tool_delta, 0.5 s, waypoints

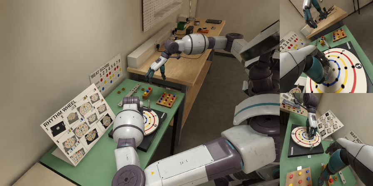R 98 719 1129, 1 100 0, -93 1 -38, 97, tips 21 -2 154, 33 114 155, 9 117 154. L -37 841 864, -2 100 3, -11 3 -99, 22, tips 22 -37 153, 34 -80 154, 8 -79 155. Base. Camera 923, -2 60 80, 100 4 0

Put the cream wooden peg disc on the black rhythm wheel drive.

R415566545500500516470t500512498i500479500m500479500 L496519465500500500522t500511500i500490500m500489500 B500500500
